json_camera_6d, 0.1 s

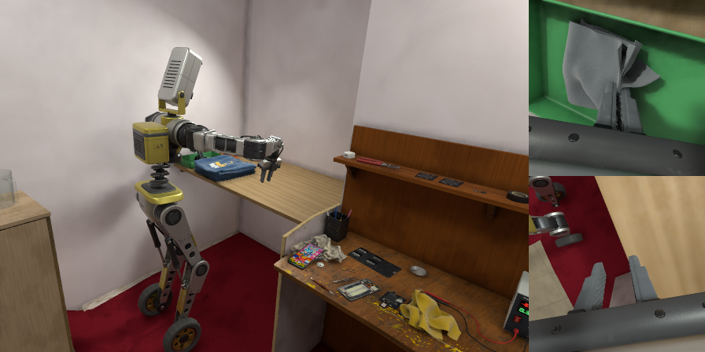R 6 18 1584, -21 84 50, 81 -14 57, 30. L -453 -139 2255, 21 80 56, -67 53 -52, 4. Base. Camera 1492, 6 -95 -32
{"right": {"position": [0.006, 0.018, 1.584], "rotation": [-0.550, -0.527, 0.648, 0.808, -0.140, 0.572], "gripper": 0.030}, "left": {"position": [-0.453, -0.139, 2.255], "rotation": [0.714, 0.268, -0.647, -0.669, 0.533, -0.518], "gripper": 0.004}, "base": [0.000, 0.000, 0.000]}

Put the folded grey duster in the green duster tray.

{"right": {"position": [0.006, 0.018, 1.584], "rotation": [-0.550, -0.527, 0.649, 0.808, -0.139, 0.572], "gripper": 0.030}, "left": {"position": [-0.459, -0.128, 2.252], "rotation": [0.714, 0.268, -0.646, -0.660, 0.564, -0.496], "gripper": 0.000}, "base": [0.000, 0.000, 0.000]}
